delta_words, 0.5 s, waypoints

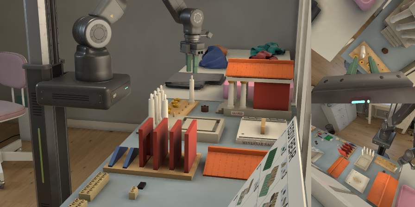R 153 366 1873, 0 100 0, 57 0 -82, 31. Base. Camera 521, 0 27 96, 100 1 0

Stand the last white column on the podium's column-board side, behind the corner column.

R down 58 tipaway 0
